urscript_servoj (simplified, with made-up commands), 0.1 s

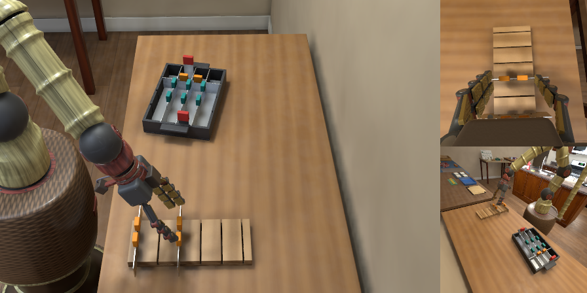R joints 43 -16 39 110 34 30 -66, 443 -274 110, 44 -3 -90, -6 -100 0, 87. Torso joints 135. Camera 499 -1035 1121, 5 70 -72, 100 -8 -1
servoj([0.7483, -0.2872, 0.6876, 1.9223, 0.5983, 0.5302, -1.1606])
rq_move(87)
set_torso([0.135])

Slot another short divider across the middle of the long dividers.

servoj([0.7324, -0.2650, 0.7320, 1.9015, 0.6564, 0.4813, -1.2104])
